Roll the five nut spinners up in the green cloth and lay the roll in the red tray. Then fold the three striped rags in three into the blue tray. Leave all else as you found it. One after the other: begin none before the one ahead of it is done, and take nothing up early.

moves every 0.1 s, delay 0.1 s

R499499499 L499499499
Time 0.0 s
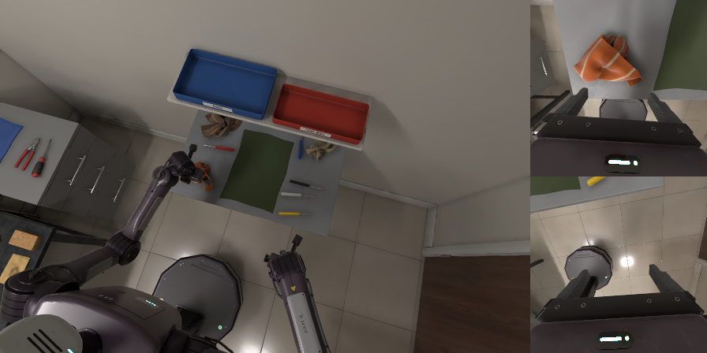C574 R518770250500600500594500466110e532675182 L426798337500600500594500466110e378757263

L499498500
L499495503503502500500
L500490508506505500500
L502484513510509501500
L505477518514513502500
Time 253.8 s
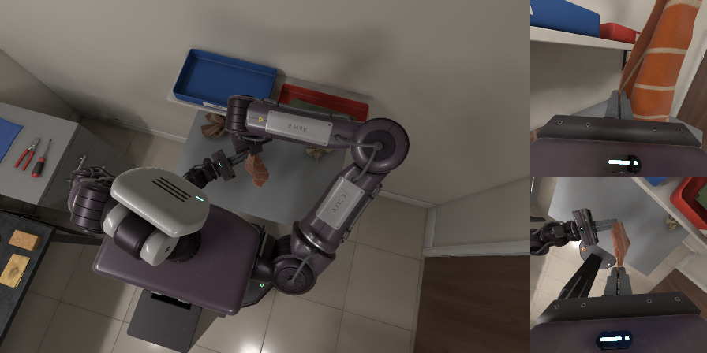C574 R492713335502600495592500539002e553621302 L486761353588500548548500412002e364716309

hold
hold
hold
hold
hold
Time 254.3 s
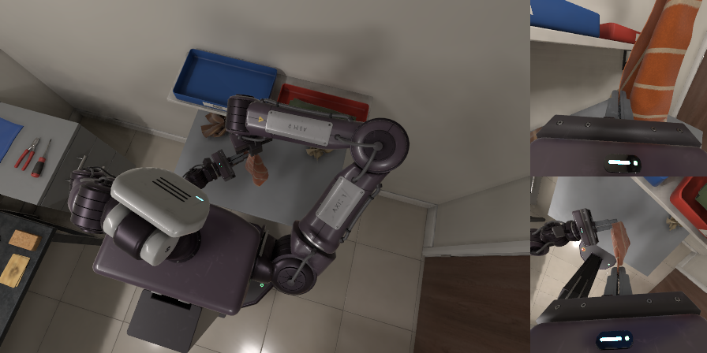C574 R492713335502600495592500539002e553621302 L486761353588500548548500412002e364716309

hold
R502500499501498500500 L498497500499502503500
R503500500502495500500 L495494501498504506500
R504500501502493501500 L492491501498507509500
R505501502502492501500 L489489501497508511500
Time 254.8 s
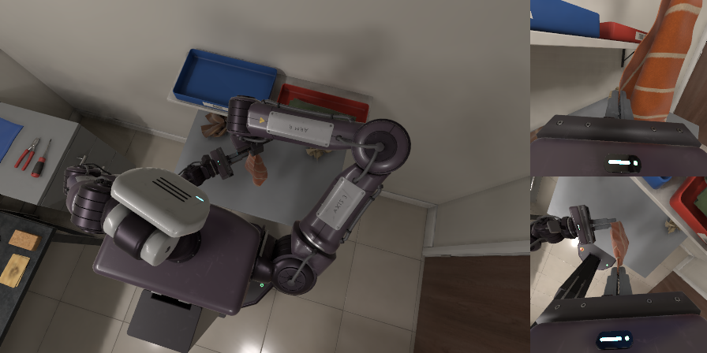C574 R493713335502600497590499544002e553621302 L484760354590507544544501410002e361713311

R506501502503491500500 L488488501496509513500
R506500502504490500500 L487488501496509513500
R506500501503490500500 L487487501496509513500
R507501501503490500500 L487487501496510514500
R507501502503490501500 L487487501496510514500
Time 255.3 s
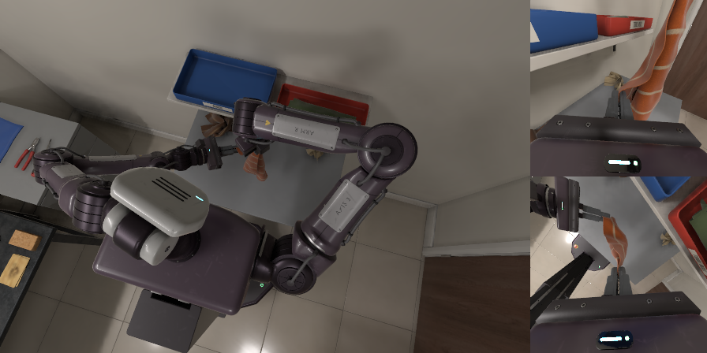C574 R496714337502600502580497559002e556621300 L477753355591531528528503404002e351696317

R506501502503490501500 L488486501497509514500
R506500502503490500500 L489485500498509514500
R506500501503490500500 L489484500499508515500
R506501501504490500500 L489483499500508515500
R506501501504490501500e506499493 L491481499500508515500
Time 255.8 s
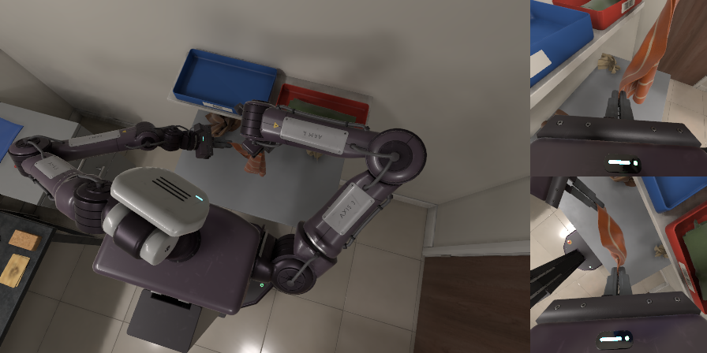C574 R499715339500600508568494573002e559621297 L470745356582556512511505401002e347683320

R506501501503490501500 L492480499501508515500
R507500502503490500500 L493480499502507515500
R506501502503490500500 L495479498504507515500
R506501501503490501500 L495478498505507515500
R506500501503491501500 L495478498505506515500e519491525
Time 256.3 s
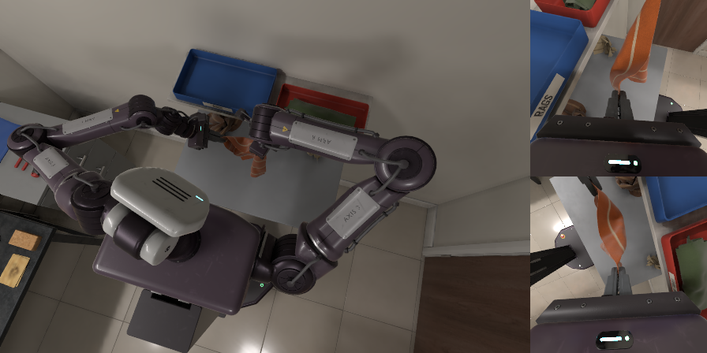C574 R502715341497599514552490585002e563621293 L465735357564577505496510401002e350678326

R506500501503491500500 L496477497504506515500
R506501501503490500500 L496477497504507515500
R505501502503490500500 L496478498505507515500e528485528
R505500502503490500500 L496478498505506515500e527476526
R505500501503491501500 L496479498504506514500e527473523
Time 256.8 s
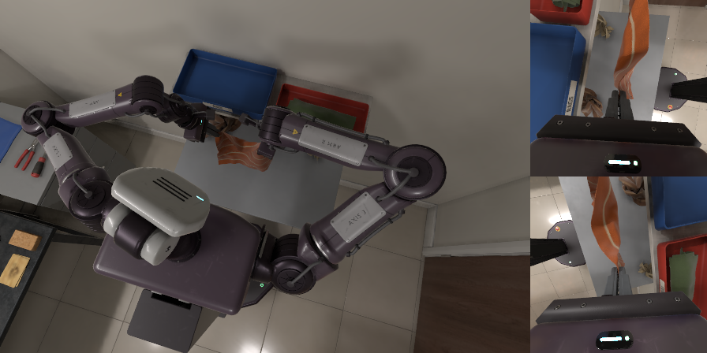C574 R505716342494598518536485592002e567622290 L461722356541591507481516403002e360671339

R504500500502493501500 L498483498503505511500e521473515
R503500499502496500500 L499489497502503507500e512476509
R501500499501498500500 L498494498501501504500e506484504
hold
hold
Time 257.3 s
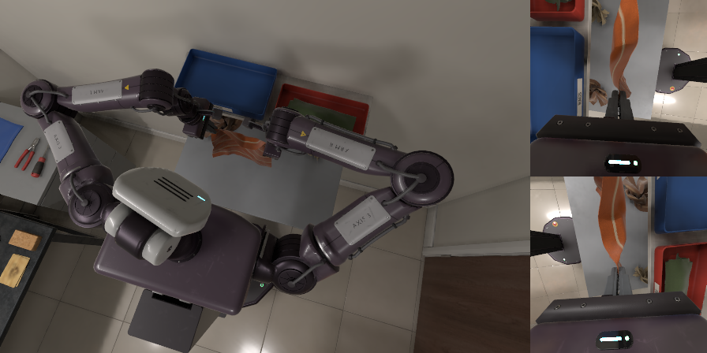C574 R507717343491598520527483595002e570623287 L460716356528596509473517405002e369658346

hold
hold
hold
hold
R499499499
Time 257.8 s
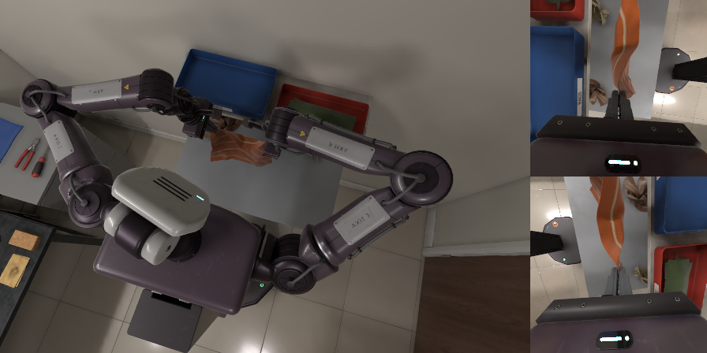C574 R507716343491598520527483595002e570624287 L460716356528596509473517405002e369658346

hold
hold
hold
hold
hold
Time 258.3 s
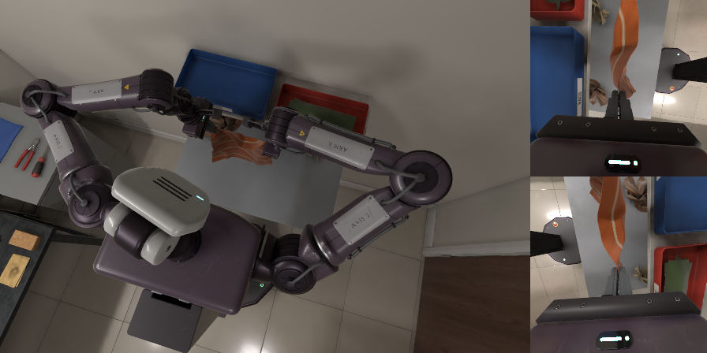C574 R506716343491598520527483595002e570623287 L460716356528596509473517405002e369658346

hold
hold
hold
hold
hold
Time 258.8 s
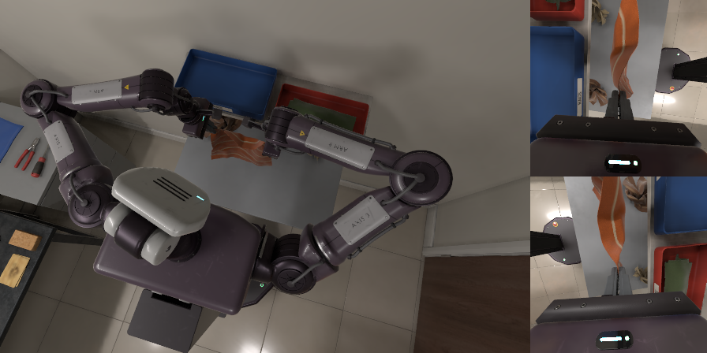C574 R506716343491598520527483595002e570623287 L460716356528596509473517405002e369658346

hold
hold
hold
hold
hold
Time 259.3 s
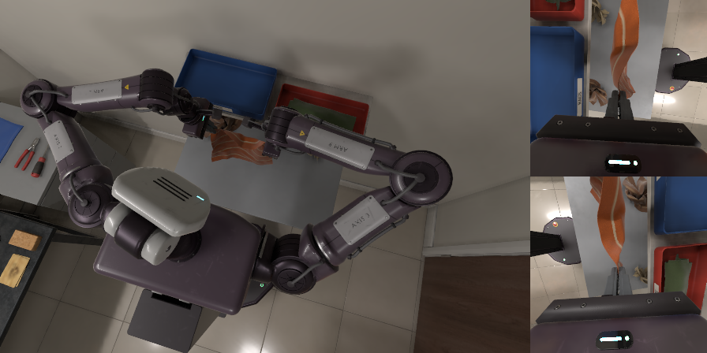C574 R506716343491598520527483595002e570623287 L460716356528596509473517405002e369658346

hold
hold
hold
hold
hold
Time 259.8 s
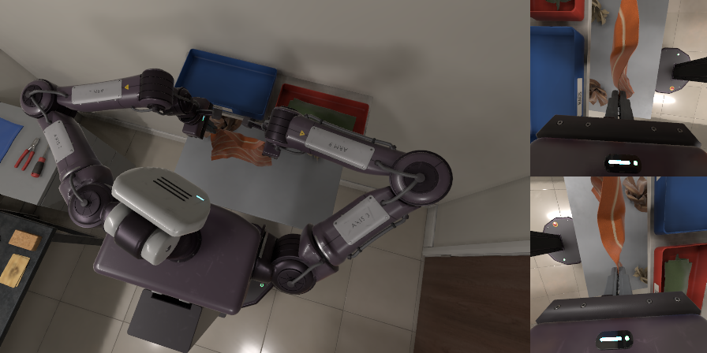C574 R506716343491598520527483595002e570623287 L460716356528596509473517405002e369658346

hold
hold
hold
hold
hold
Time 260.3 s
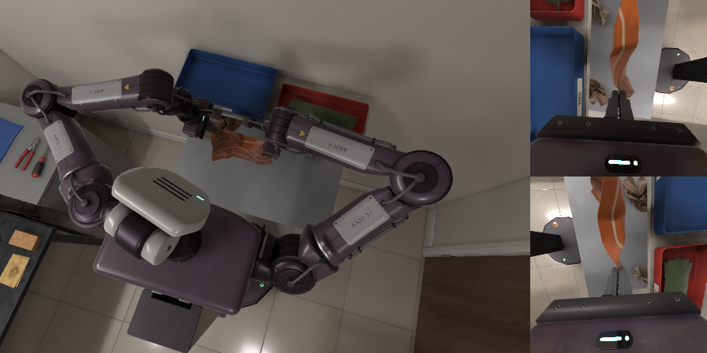C574 R506716343491598520527483595002e570623287 L460716356528596509473517405002e369658346

hold
hold
hold
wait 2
R500499498
R500495498e498494501 L500495499e501496500
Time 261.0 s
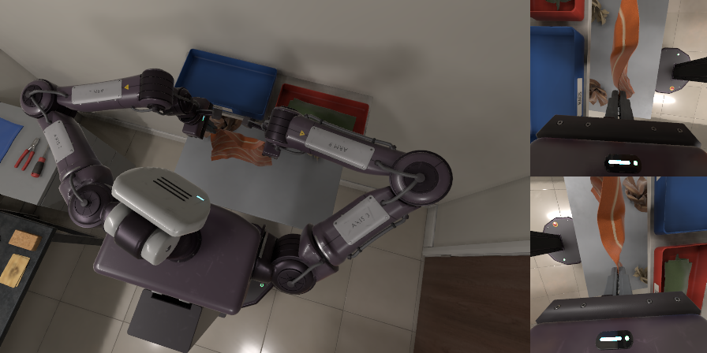C574 R506716343491598520527483595002e570623287 L460716356528596509473517405002e369658346

R500487499e498486502 L500487499e501488500
R500480499e499480502 L500480498e501481500
R500478498e499479502 L500478498e501479500
R500481498e499482502 L500481498e501482500
R500488498e499489502 L500488499e501489500
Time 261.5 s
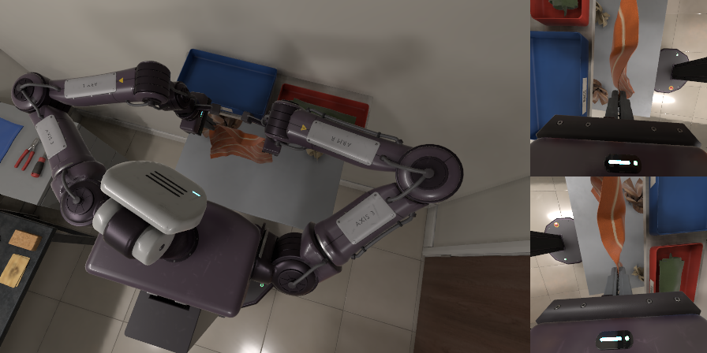C574 R506709343491598520527483595002e569615287 L460709356528596509473517405002e369651346

L500495499
hold
hold
hold
hold
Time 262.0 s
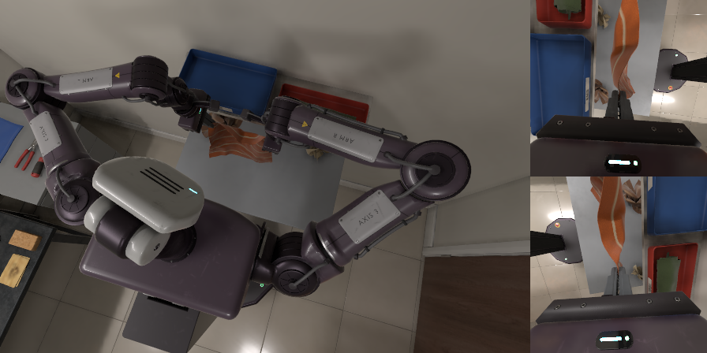C574 R506706343491598520527483595002e569613287 L460706356528596509473517405002e369648346

hold
B500505500
B500515500
B501527500
B501537499
